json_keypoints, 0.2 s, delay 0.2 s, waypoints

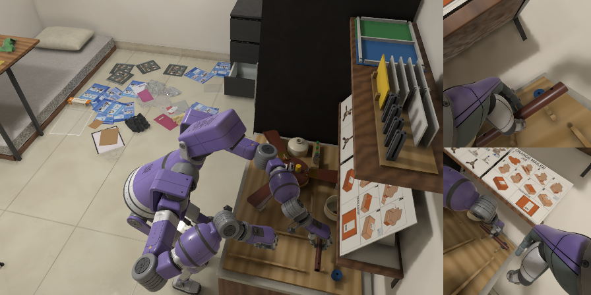R 452 -301 1061, 20 6 -98, 95 25 21, 20, tips 15 22 124, 15 71 125, 6 43 74, -10 40 66. L 664 -155 884, 16 -9 -98, -99 4 -16, 17, tips 15 -29 124, 24 -61 125, 6 -61 125, -11 -42 56. Base. Camera 454 -946 2181, -17 69 -71, 97 23 -1
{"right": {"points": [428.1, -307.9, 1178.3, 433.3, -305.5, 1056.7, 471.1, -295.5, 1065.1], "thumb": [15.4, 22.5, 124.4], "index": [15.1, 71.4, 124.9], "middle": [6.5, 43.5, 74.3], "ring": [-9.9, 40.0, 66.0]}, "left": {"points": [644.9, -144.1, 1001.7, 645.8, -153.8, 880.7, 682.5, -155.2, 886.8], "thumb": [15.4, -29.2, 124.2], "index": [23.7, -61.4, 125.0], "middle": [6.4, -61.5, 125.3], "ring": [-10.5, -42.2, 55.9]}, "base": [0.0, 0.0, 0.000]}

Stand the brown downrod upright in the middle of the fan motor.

{"right": {"points": [428.4, -308.1, 1178.2, 433.3, -305.5, 1056.7, 470.8, -295.6, 1064.9], "thumb": [16.0, 21.6, 124.4], "index": [15.9, 71.9, 124.9], "middle": [6.4, 43.6, 74.5], "ring": [-9.9, 40.0, 66.1]}, "left": {"points": [626.2, -91.2, 1072.6, 625.3, -129.1, 958.2, 647.4, -130.3, 960.6], "thumb": [17.2, -46.1, 119.1], "index": [22.5, -53.1, 122.4], "middle": [5.4, -53.2, 121.3], "ring": [-10.7, -42.2, 55.6]}, "base": [0.0, -0.4, 0.000]}
